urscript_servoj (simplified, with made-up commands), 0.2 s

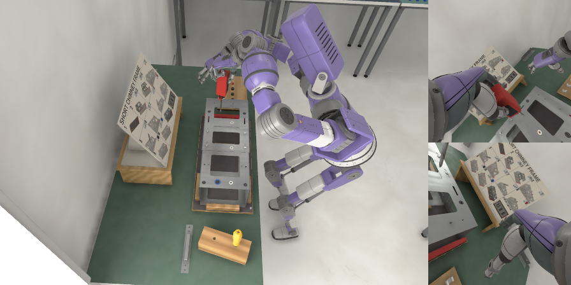R joints 67 69 -18 124 64 -83 15, 490 -303 220, 13 -17 -98, 93 36 6, 96, tips 15 -13 123, 24 106 124, 6 106 125, -10 40 66. L joints 147 16 -78 97 87 -86 59, 467 -81 400, 2 0 -100, -90 43 -2, 36, tips 15 -20 124, 24 -71 125, 7 -71 125, -10 -43 55. Torso joints 403. Base. Camera 596 874 1211, -7 -62 -78, -100 8 3
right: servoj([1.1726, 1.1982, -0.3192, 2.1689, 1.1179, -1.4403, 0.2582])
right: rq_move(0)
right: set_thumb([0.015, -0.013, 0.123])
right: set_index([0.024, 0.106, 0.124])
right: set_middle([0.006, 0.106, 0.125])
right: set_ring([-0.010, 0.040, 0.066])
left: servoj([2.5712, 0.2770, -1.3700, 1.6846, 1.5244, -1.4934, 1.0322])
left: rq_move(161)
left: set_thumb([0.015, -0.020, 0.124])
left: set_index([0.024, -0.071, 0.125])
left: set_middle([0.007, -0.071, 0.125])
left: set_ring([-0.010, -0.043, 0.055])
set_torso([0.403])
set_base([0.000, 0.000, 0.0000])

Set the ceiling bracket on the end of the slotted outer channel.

right: set_index([0.024, 0.105, 0.124])
right: set_ring([-0.010, 0.041, 0.065])
left: servoj([2.5721, 0.2762, -1.3692, 1.6814, 1.5259, -1.4947, 1.0298])
left: rq_move(202)
left: set_thumb([0.020, -0.062, 0.108])
left: set_index([0.022, -0.052, 0.119])
left: set_middle([0.005, -0.051, 0.116])
left: set_ring([-0.010, -0.043, 0.056])
set_base([0.026, -0.034, 0.0314])
